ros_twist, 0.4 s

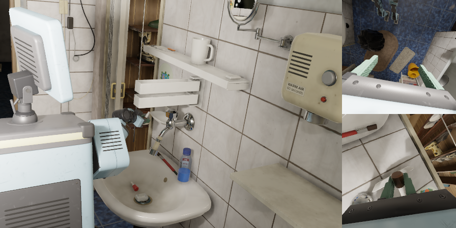R 559 -694 1110, 38 -87 -31, 91 30 28, 25. L 351 252 1430, 0 0 -100, 0 100 0, 110. Camera -1028 157 1800, 79 -51 -34, -50 -86 11

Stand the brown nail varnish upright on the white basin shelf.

right_twist: {linear: {x: 0.010, y: 0.044, z: 0.070}, angular: {x: -0.47, y: -0.47, z: 0.19}}
right_gripper: {position: 0.023}
left_twist: {linear: {x: 0.000, y: 0.000, z: 0.000}, angular: {x: 0.00, y: 0.00, z: 0.00}}
left_gripper: {position: 0.110}
